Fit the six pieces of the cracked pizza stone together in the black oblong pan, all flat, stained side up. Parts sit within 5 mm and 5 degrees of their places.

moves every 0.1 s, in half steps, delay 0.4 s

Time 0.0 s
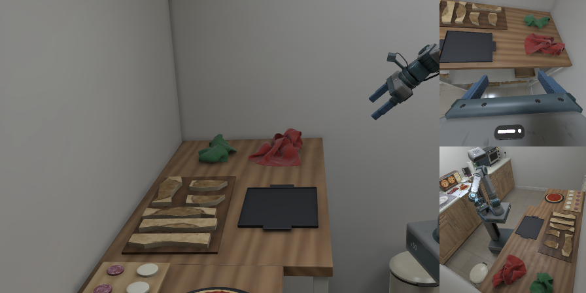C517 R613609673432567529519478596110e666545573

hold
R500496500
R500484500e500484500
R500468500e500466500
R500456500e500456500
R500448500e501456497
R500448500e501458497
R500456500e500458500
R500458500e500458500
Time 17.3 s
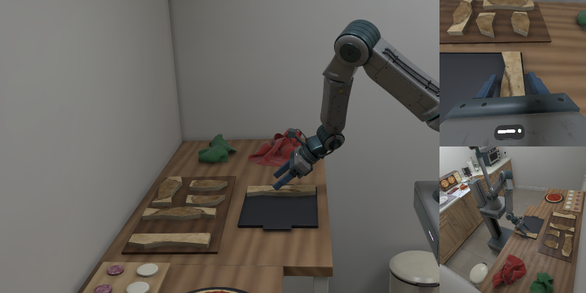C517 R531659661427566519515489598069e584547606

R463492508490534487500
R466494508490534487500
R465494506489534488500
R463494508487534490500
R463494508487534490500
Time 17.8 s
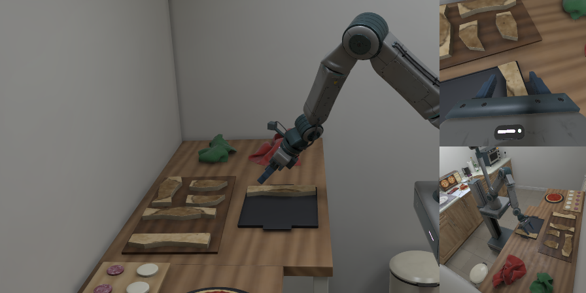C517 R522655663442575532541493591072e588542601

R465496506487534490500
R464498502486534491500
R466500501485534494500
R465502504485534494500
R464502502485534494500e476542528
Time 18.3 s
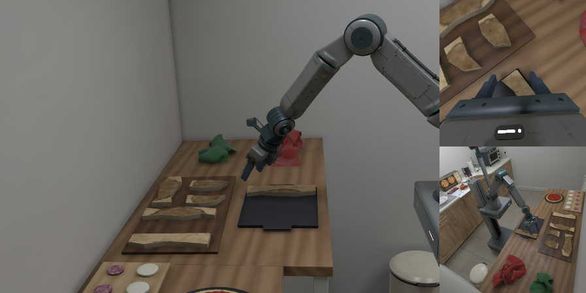C517 R512653664462584538567497574072e591543613

R461502502485534496500e478548534
R462502503483534498500e478552537
R461504502483534498500e478556534
R461506502484534499500e473560530
R461506502486534501500e473566528
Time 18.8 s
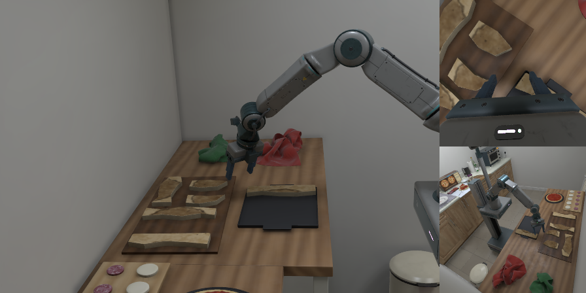C517 R503653665478591535585500552072e586552621

R461506502486532501500e474572525
R461508502484532502500e469576516
R461510502485532504500e469576508
R463512500487530502500e469582498
R473516500490522503500
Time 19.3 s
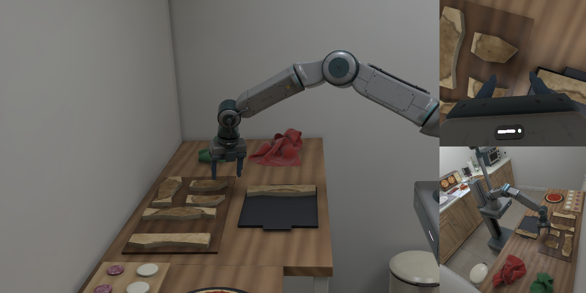C517 R492654665490596525598505519072e579567629

R482520499494514502500
R490516500498508501500
R496512501
R498508501
R500502500500500500500
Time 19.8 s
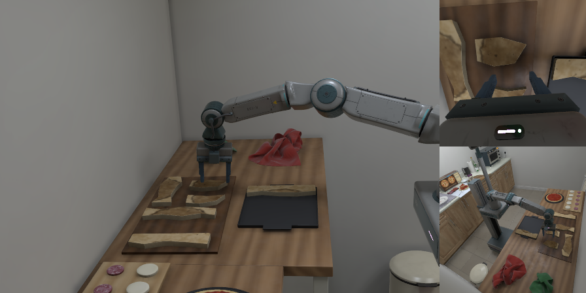C517 R483658666493599515599508493072e571588631

hold
hold
B501500500
B508500500
B522500500
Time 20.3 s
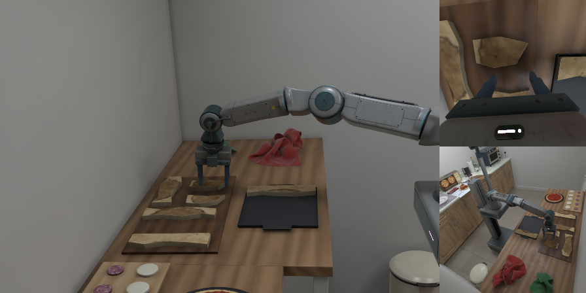C517 R483660666494599515599508491072e569592630

B538500500
B550500500
B557500500
B558500500
B553500500
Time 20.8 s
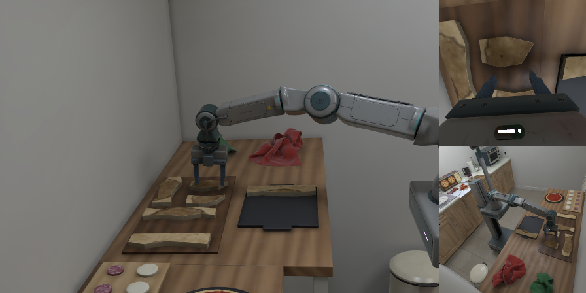C517 R477660667493599515599508491072e566592630

B543500500
B530500501
B514500501
hold
hold
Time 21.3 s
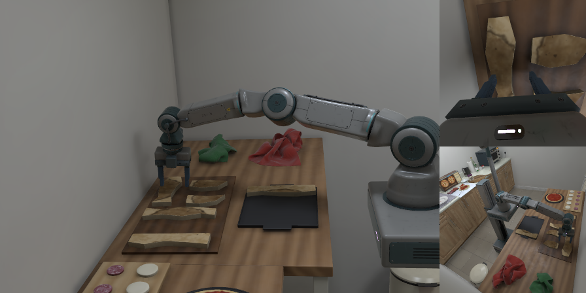C517 R448661671494599515599507491072e537592635

hold
hold
hold
hold
R501516504
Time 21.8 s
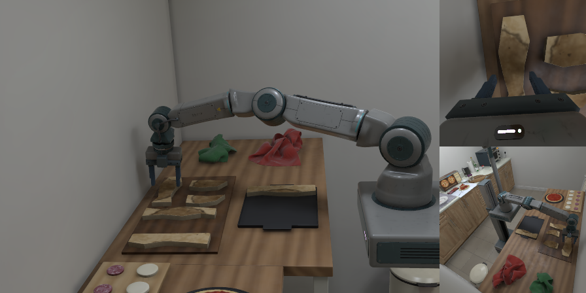C517 R443660672494599515599508491072e529592636

R500534510
R502536509
R501526502
R500512500
hold
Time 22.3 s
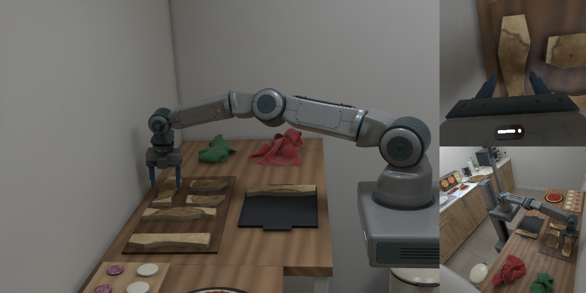C517 R443662672494599515599508491072e529593636

hold
R500502500
R500502500500500500460
R500502500500500500460
R500502500500500500460
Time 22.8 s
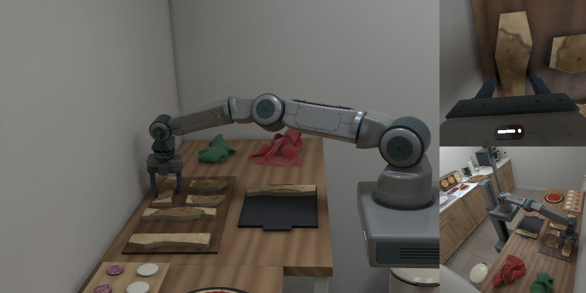C517 R443667673494599515599507491072e529597637

R500500500500500500490
R500500500500500500490
R500500500498500501490
hold
R500500500500500500500
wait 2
